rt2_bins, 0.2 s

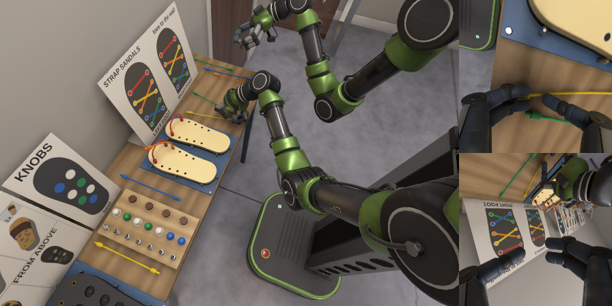R 537 -331 1052, 51 75 -42, -69 65 33, 27, tips 0 -23 129, 12 21 130, -12 21 130. L 496 -185 826, 17 3 -98, 97 19 18, 15, tips 0 18 129, 12 -15 130, -12 -14 130. Base. Camera 304 363 1586, 16 -46 -87, -93 -37 3

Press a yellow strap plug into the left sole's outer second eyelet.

0 128 128 128 128 128 128 201 128 128 128 128 128 128 128 128 128 122 129 128 128 128 126 218 128 128 128 128 128 129 128 128 128 128 128 128
